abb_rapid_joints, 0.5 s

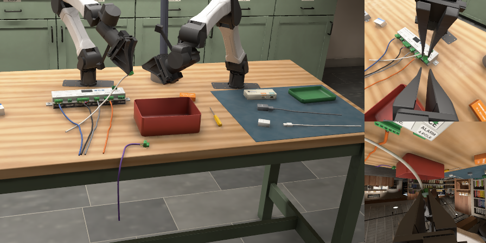R joints 32 -50 150 21 79 -19, 270 -149 132, 62 60 -50, -76 62 -19, 14. L joints 37 33 74 64 37 85, 308 -89 169, -41 -69 -60, -75 63 -21, 16. Camera 1971 -198 762, -89 13 -43, 12 99 6
T_ROB_R: MoveAbsJ [32.0,-49.8,149.6,21.2,79.2,-19.2], vmax, fine, tool0;
T_ROB_R: g_MoveTo 13.8;
T_ROB_L: MoveAbsJ [36.9,33.1,74.5,64.4,37.1,85.2], vmax, fine, tool0;
T_ROB_L: g_MoveTo 15.9;

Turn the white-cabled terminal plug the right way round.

T_ROB_R: g_MoveTo 3.8;
T_ROB_L: MoveAbsJ [40.6,33.6,75.9,59.6,40.1,92.1], vmax, fine, tool0;
T_ROB_L: g_MoveTo 13.2;
